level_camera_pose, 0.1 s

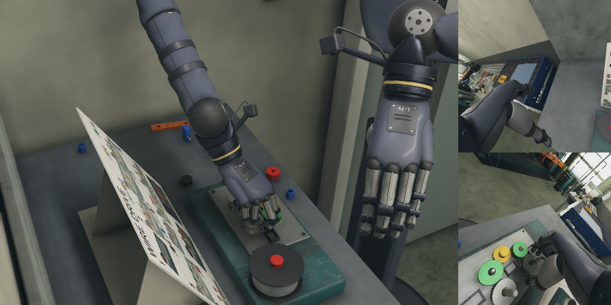R 52 776 778, 0 100 0, 74 0 -67, 47, tips 15 16 124, 24 77 125, 6 78 125, -10 41 65, -21 39 59. L 194 501 539, 0 100 0, 26 0 97, 96, tips 15 12 123, 21 -106 124, 4 -106 125, -13 -107 122, -28 -104 102. Camera 1739, 0 62 78, 100 0 0
R513694445500600500574500433047t500500500i500500500m500500500r500500500l500500500 L548625385500600500526500597096t500500500i500500500m500500500r500500500l500500500

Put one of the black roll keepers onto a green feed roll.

R513687445500600500574500433042t501505500i500498500m500498500r500499501l500500499
